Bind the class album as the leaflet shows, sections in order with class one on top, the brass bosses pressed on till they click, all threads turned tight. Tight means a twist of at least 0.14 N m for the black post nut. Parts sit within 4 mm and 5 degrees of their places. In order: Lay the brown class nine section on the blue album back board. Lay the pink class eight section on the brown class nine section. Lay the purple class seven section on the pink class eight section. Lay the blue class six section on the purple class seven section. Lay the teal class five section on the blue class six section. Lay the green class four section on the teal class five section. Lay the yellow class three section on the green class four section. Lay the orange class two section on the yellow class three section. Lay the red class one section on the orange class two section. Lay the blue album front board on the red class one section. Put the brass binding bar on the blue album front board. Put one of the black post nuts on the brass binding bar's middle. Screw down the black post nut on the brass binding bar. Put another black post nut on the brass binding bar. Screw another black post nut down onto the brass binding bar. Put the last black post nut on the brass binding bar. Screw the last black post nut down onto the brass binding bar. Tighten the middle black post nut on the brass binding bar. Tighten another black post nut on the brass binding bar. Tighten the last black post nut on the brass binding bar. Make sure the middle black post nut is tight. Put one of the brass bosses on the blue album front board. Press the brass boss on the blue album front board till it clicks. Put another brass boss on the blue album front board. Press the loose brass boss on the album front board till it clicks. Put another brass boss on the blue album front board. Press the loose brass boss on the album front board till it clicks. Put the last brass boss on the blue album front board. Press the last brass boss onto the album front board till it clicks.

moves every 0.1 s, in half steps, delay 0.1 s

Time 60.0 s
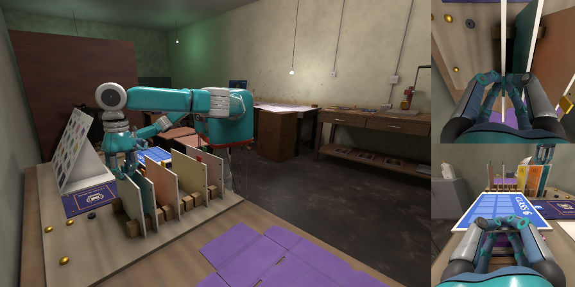C518 R409578492564505423443570457004t500493622i507500623m500510623r490500623e410569597 L434560383500600499507501600004t500509621i508500622m500491622r491500622e497514418

R502506501507498505500
R503502499510500508500t500523483m500466470
R504498500511500509500
R504496500513500510500
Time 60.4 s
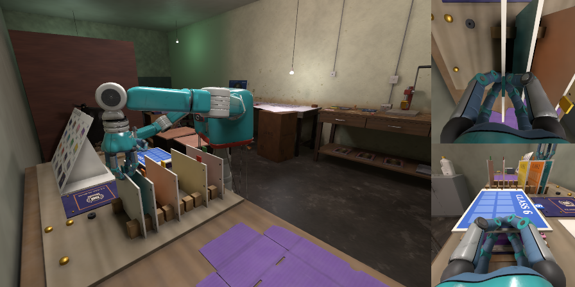C518 R409579492564510424441570459003t500493622i508500623m500510623r490500623e409568597 L434560383500600499507501600004t500509621i508500622m500491622r491500622e497514418

R505498498513500510500t500517488i473500479m500472479r526500481 L502492501
R503498499510500508500t500506496i490500494m500489494r510500494 L504470502499500502500
R503500499508498507500t500499500i501500500m500500499r500500499 L505444504498500504500
R501502503513498512500t500498500i502500500m500501499r499500499 L509424515491500511500
